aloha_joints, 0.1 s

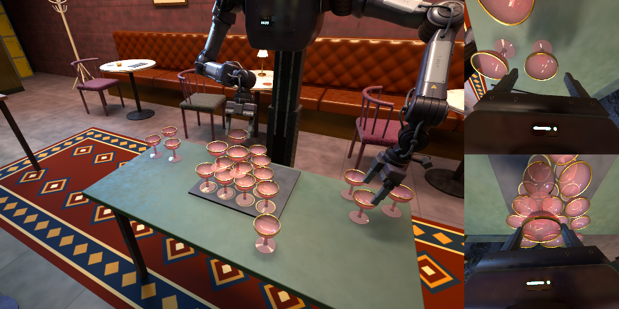R joints 7 27 -49 114 -31 -80 78, 389 -33 971, 41 5 -91, -14 99 0, 77. L joints 45 72 -87 76 -43 11 18, 383 454 872, 7 -25 -97, 96 27 0, 96. Torso joints 918. Base. Camera 1124 351 1399, -74 -41 -53, -48 88 -2
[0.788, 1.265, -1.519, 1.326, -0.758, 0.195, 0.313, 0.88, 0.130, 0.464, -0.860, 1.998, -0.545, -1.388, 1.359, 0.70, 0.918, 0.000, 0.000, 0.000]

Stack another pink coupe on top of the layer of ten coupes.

[0.777, 1.242, -1.522, 1.305, -0.745, 0.194, 0.313, 0.88, 0.145, 0.468, -0.870, 1.975, -0.537, -1.368, 1.359, 0.64, 0.918, 0.000, 0.000, 0.000]
